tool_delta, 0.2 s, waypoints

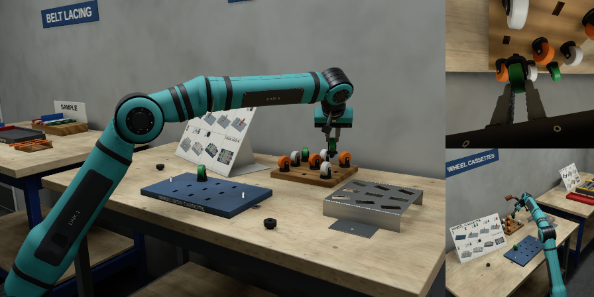R 344 281 1295, 15 79 60, -97 0 24, 17. Camera 420, -1 23 97, 100 4 0

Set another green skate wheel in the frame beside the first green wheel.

R506555469500500500484
